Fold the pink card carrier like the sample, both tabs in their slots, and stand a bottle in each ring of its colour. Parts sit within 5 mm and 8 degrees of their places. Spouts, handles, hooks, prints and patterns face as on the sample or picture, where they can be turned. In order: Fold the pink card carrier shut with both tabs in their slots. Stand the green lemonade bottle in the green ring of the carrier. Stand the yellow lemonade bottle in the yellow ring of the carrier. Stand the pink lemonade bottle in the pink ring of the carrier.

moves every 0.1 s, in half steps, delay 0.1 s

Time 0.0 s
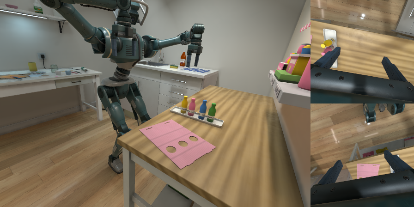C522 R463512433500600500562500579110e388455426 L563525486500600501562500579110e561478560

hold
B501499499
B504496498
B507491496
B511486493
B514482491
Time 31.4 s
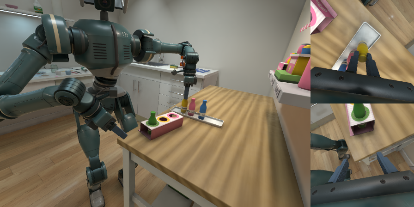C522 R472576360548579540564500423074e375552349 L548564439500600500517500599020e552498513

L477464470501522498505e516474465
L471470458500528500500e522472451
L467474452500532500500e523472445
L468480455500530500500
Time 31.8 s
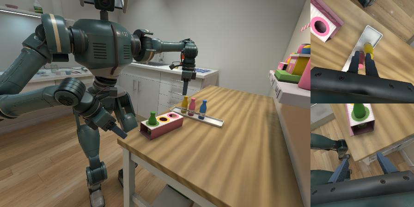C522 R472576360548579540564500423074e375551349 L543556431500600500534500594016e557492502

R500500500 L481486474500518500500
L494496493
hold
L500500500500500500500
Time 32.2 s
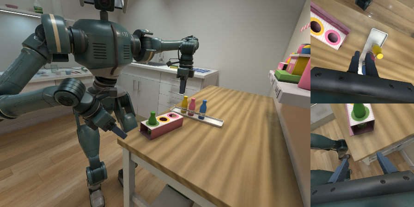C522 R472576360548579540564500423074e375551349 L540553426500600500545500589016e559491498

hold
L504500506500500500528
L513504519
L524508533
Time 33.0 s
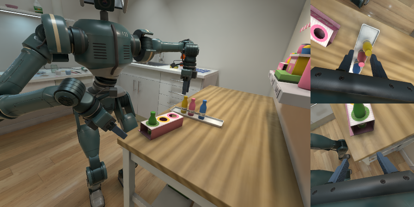C522 R472576360548578540564500423074e375551349 L547556436500600500545500589044e554496510

L506508507
hold
hold
L500510500500500500488
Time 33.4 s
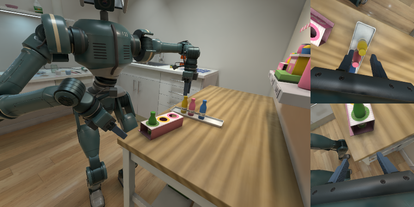C522 R472576360548579540564500423074e375551349 L549559439500600500545500589044e552498513

L500520500
L498526499
L498528499
L500524500
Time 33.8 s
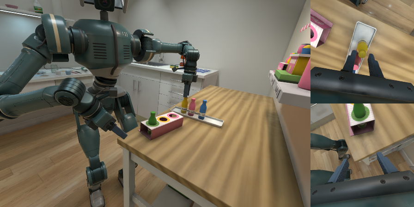C522 R472576360548579540564500423074e375551349 L548563439500600500545500589032e552498512

L500516500
L500508500
hold
L500500500
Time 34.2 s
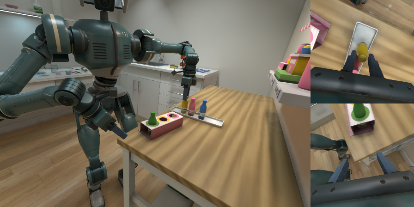C522 R472576360548579540564500423074e375551349 L548566439500600500545500589032e553498512

hold
L500500500500500500484
hold
hold
hold
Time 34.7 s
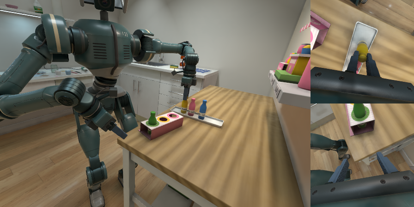C522 R472576360548579540564500423074e375551349 L549566439500600500545500589020e553498512

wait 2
L500498500
L500490500
L498480499
L492470494500506500500
L482462485500512500500
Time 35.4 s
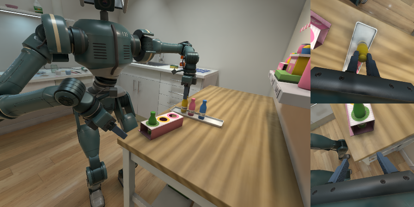C522 R472576360548579540564500423074e375551349 L548564439500600500545500589020e552498513

L470464473500522500500
L459468466500530500500
L454472461500534500500e521472448
L456474458500534500500e521466444
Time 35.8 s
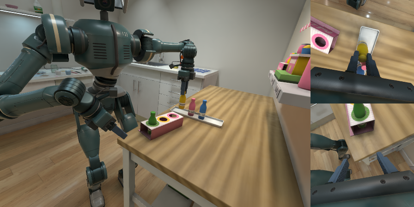C522 R472576360548579540564500423074e375551349 L542556433500600500558500581020e555495507

L458480452500534500500
L462484449500534500500
L466486445499534502500
L469488442499534502500
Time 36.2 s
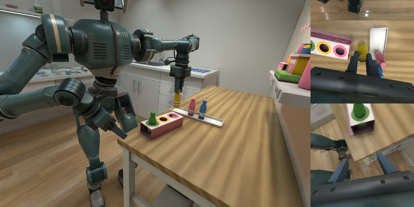C522 R472576360548579540564500423074e375551349 L532551422500600500580500561020e561487488

L469490442500534500500
L469490442500534500500e501476426
L469490442498534499500e496476428
L469490442498534499500
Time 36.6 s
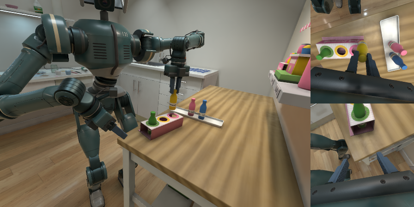C522 R472576360548579540564500423074e375552349 L527550410500600501591500541020e561484475

L469490442500534500500
L469494442500534500500
L470504449500532500500
L473514457500530500500
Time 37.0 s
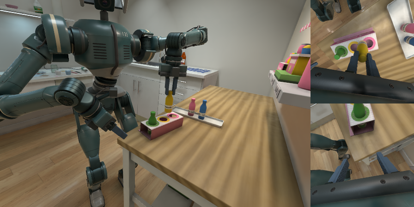C522 R472576360548579540564500423074e375552349 L519548396500600500599500512020e559481456

L481514469497524501500
L489510482497516501500
L496504494500508500500
L500500500
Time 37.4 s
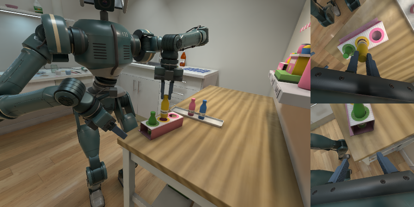C522 R472576360548579540564500423074e375552349 L515551390500600500600500496020e558482451

hold
L500500500500500500500
L500500500
L499504502
L499510502
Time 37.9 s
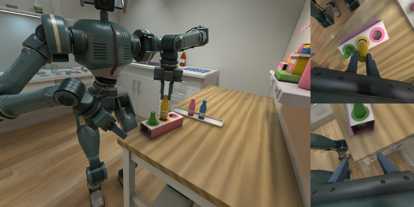C522 R472576360548579540564500423074e375552349 L515551390500600500600500496020e558483451

L499518502
L499524502
L499536502e502510496
L500546500
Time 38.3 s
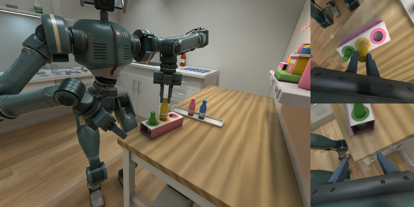C522 R472576360548579540564500423074e375552349 L515556390500600500600500496020e558484450

L500546500
L500542500
L498528499
L500514500
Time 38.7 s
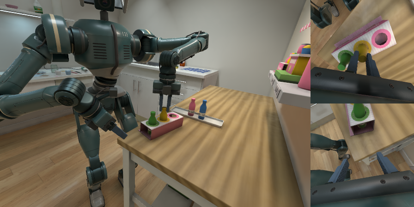C522 R472576360548579540564500423074e375551349 L515566391500600500600500496020e558489448

L500504500
hold
hold
L500502500500500500524
L500500500
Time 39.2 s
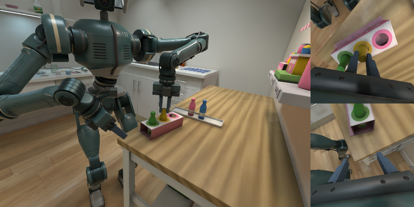C522 R472576360548579540564500423074e375551349 L515566390500600500600500496020e558489448

L500498500
L500492500
L500482500
L503472503
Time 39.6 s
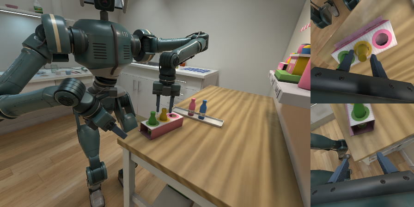C522 R472576360548579540564500423074e375551349 L515565390500600500600500496044e558489448

L515462516500494500500
L531456529500488500500
L550464545500482500500
L564482558500478500500e515492588
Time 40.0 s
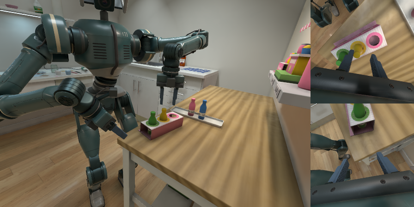C522 R472576360548578540564500423074e375551349 L520557395500600500600500502044e559486454

L569494565500476500500
L569498566500476500500
L570500567503476499500
L571500565501476498500
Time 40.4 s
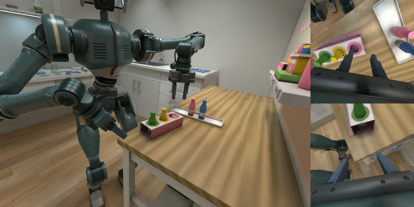C522 R472576360548578540564500423074e375551350 L537555411500600500597500523044e562488481

L570500563500476500500
L568502564500476500500
L566508559501476498500
L557512553503476499500
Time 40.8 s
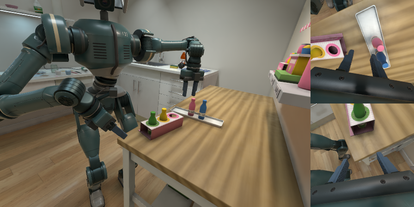C522 R472576360548578540564500423074e375551350 L552556425500600499592500540044e558493500

L540514538502482501500
L525510522500488500500
L511506509
hold
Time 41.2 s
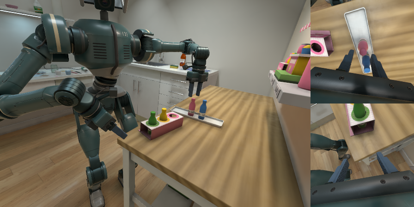C522 R472576360548579540564500423074e375551350 L558558431500600500587500549044e556495506

hold
hold
hold
L500510500500498500488
L500520500
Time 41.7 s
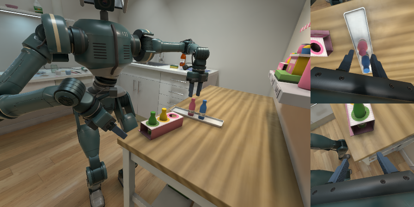C522 R472576360548579540564500423074e375551349 L558559431500600500587500549040e556495505

L500526500500500500500
L500528500
L500524500
L500518500
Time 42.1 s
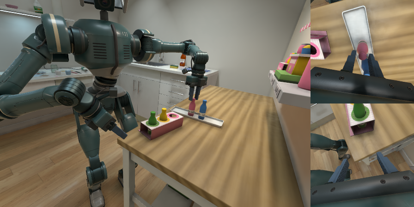C522 R472576360548579540564500423074e375551349 L558564431500600500587500549032e556496505

L500508500
hold
hold
L500500500500500500484
hold
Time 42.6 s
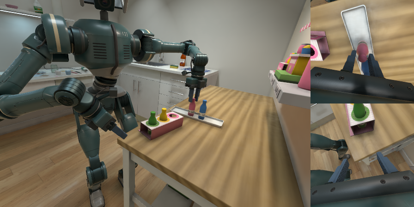C522 R472576360548579540564500423074e375551349 L558566431500600500587500549032e556496505

hold
hold
hold
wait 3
L500494500
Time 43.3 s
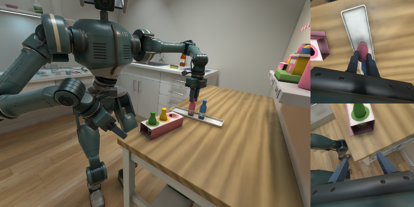C522 R472576360548579540564500423074e375551349 L558566431500600500587500549020e556496505

L500486500
L497474497500496500500e499488497
L491466491500490500500
L481466483500482500500
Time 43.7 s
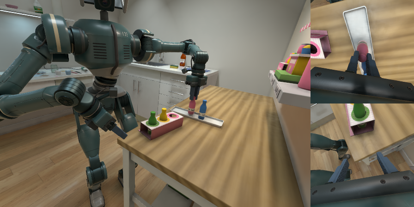C522 R472576360548579540564500423074e375551349 L557561430500600500585500553020e556495504

L474476475500472500500
L468480468500466500500
L467482467500464500500
L466484469500464500500
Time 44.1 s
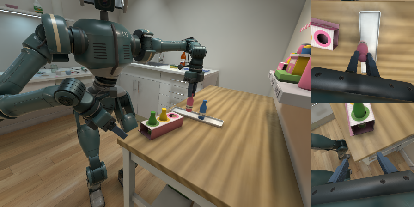C522 R472576360548579540564500423074e375551349 L551557425500600500572500569020e558493500

L466484469499464502500
L467482467499464502500
L468482468500464500500e507478461
L467484467500464500500e506478459
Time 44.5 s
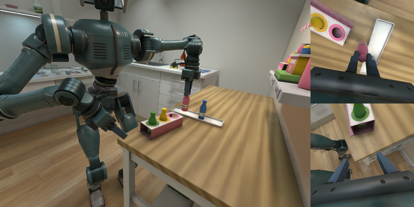C522 R472576360548579540564500423074e375551349 L544553418500600500551500586020e560490491

L467484467497464501500e502480457
L467484467499464502500
L468482468500464500500
L467486467500464500500
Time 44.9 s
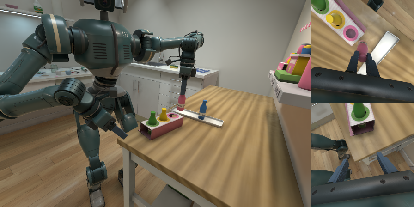C522 R472576360548579540564500423074e375551349 L536549409500600500522500598020e561484479

L468494470499464502500
L469502471499464502500
L474510475500466500500
L480514480500470500500
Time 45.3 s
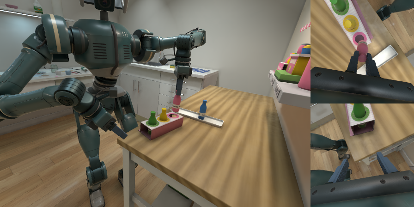C522 R472576360548579540564500423074e375551349 L529549403500600500495500600020e561482470

L486512487500478500500
L492506494498488499500
L499502497498494499500
L500500500
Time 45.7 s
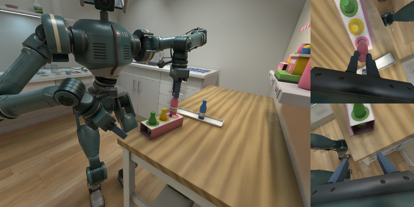C522 R472576360548579540564500423074e375551349 L528551401500600500484500599020e561482467

hold
hold
L501504498
L501510498
L501518498
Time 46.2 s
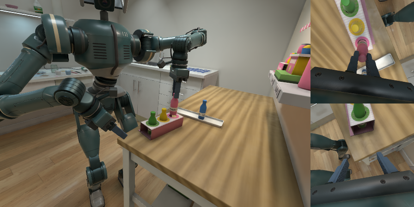C522 R472576360548579540564500423074e375551349 L528552401500600500484500599020e561483467

L500524500
L500536500e500506491
L498544499e501510489
L500546500
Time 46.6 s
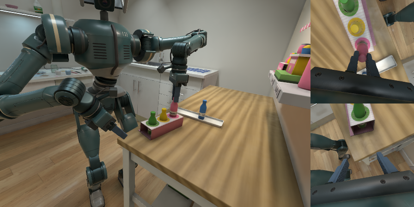C522 R472576360548579540564500423074e375551349 L528557401500600500484500599020e561484465

L500544500
L500530500
L500514500
L500504500
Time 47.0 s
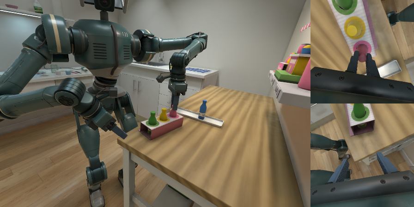C522 R472576360548579540564500423074e375552349 L527566401501600500484500599020e561488463

hold
hold
L500504500500500500524
L502502501
L502500501
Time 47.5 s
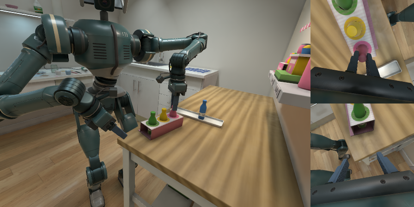C522 R472576360548579540564500423074e375552349 L527566401501600500484500599021e561488463

L500494500
L500480500
L500462500
L500438500
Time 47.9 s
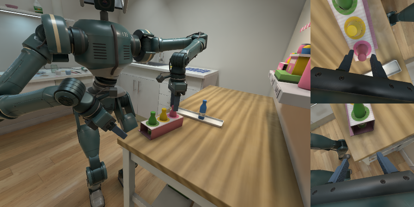C522 R472576360548579540564500423074e375552349 L528565401501600500484500599044e561488464

L499422502
L499432502
L499454502e495476506
L500478500502500501500
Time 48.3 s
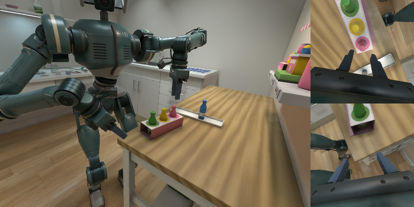C522 R472576360548578540564500423074e375552349 L527549401501600499484501599044e560481467

hold
hold
hold
L500500500
